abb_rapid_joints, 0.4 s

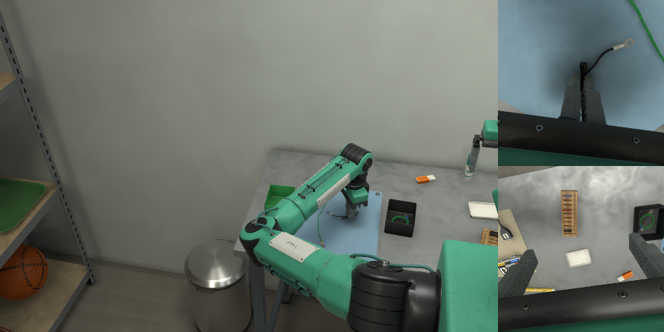R joints 112 17 -92 92 -69 93 -105, 547 2 311, 0 0 -100, 0 100 0, 110. L joints 55 45 -54 87 65 -97 -28, 641 343 18, 0 1 -100, 87 49 1, 3. Torso joints 589. Camera -522 286 1093, 76 24 -61, 26 -96 -6
T_ROB_R: MoveAbsJ [111.9,17.4,-92.2,92.5,-69.1,93.4,-104.7], vmax, fine, tool0;
T_ROB_R: g_MoveTo 110.0;
T_ROB_L: MoveAbsJ [54.8,45.4,-54.0,87.3,64.8,-97.4,-27.9], vmax, fine, tool0;
T_ROB_L: g_MoveTo 3.4;
Set_torso [588.5];

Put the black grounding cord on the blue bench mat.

T_ROB_L: MoveAbsJ [54.8,45.3,-54.0,87.3,64.9,-97.4,-28.0], vmax, fine, tool0;
T_ROB_L: g_MoveTo 29.7;
